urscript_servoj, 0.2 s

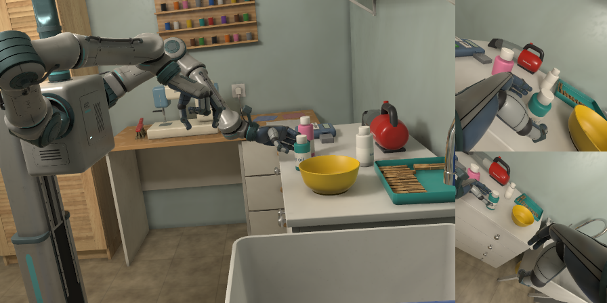R joints 150 53 55 128 66 83 -131, 467 -124 1082, 1 0 -100, 100 -4 1, 55, tips 15 13 122, 24 83 123, 7 82 123, -9 32 78, -19 32 71. L joints 119 27 28 98 -11 48 20, 705 121 933, 63 -64 -44, -72 -70 0, 76, tips 15 -2 122, 21 -93 122, 4 -93 123, -12 -94 119, -28 -94 102. Torso joints 782. Camera 679 -1226 1317, -13 95 -27, 99 11 -11
servoj([2.6100, 0.9164, 0.9598, 2.2382, 1.1512, 1.4446, -2.2790]) # right
rq_move(105) # right
set_thumb([0.015, 0.013, 0.122]) # right
set_index([0.024, 0.083, 0.123]) # right
set_middle([0.007, 0.082, 0.123]) # right
set_ring([-0.009, 0.032, 0.078]) # right
set_little([-0.019, 0.032, 0.071]) # right
servoj([2.0700, 0.4703, 0.4922, 1.7191, -0.1863, 0.8377, 0.3479]) # left
rq_move(46) # left
set_thumb([0.015, -0.002, 0.122]) # left
set_index([0.021, -0.093, 0.122]) # left
set_middle([0.004, -0.093, 0.123]) # left
set_ring([-0.012, -0.094, 0.119]) # left
set_little([-0.028, -0.094, 0.102]) # left
set_torso([0.782])

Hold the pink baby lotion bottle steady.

servoj([2.6100, 0.9147, 0.9610, 2.2385, 1.1514, 1.4448, -2.2772]) # right
set_index([0.024, 0.082, 0.123]) # right
set_middle([0.006, 0.082, 0.122]) # right
set_ring([-0.009, 0.031, 0.078]) # right
set_little([-0.018, 0.032, 0.071]) # right
servoj([2.2011, 0.3738, 0.4455, 1.8797, 0.0888, 1.1429, 0.2309]) # left
rq_move(45) # left
set_thumb([0.015, -0.001, 0.122]) # left
set_middle([0.004, -0.094, 0.122]) # left
set_little([-0.027, -0.094, 0.103]) # left
